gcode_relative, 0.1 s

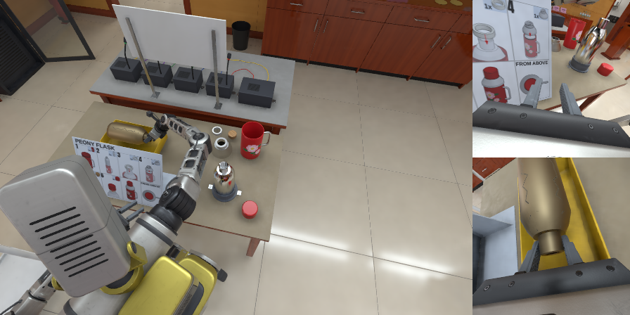R 548 -498 78, 60 34 -73, 29 -94 -21, 41. L 285 -173 147, -14 -93 -34, -99 15 0, 36. Base. Camera -229 -87 1089, 26 -47 -85, -86 -52 2

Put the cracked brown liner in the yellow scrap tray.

T1 G91 G1 X0.0 Y-0.4 Z-6.8 A0.0 B0.0 C0.0 S1.3
